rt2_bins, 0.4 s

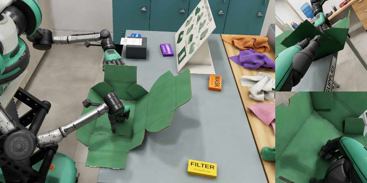R 488 -67 817, -1 0 -100, 4 100 0, 52, tips 15 13 124, 21 81 125, 4 81 125, -13 81 122, -28 83 110. L 428 243 835, 16 -45 -88, -32 82 -47, 29, tips 55 -104 74, 27 -143 97, 4 -153 102, -17 -144 97, -40 -123 86. Base. Camera 638 -1042 1719, -5 80 -60, 100 8 2

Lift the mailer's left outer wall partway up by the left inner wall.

0 128 128 128 128 128 128 102 128 128 128 128 128 128 128 128 128 128 128 128 128 128 128 124 172 161 128 128 137 175 128 128 128 128 128 128 128 128 128 128 128 128 128 128 128 128 128 128
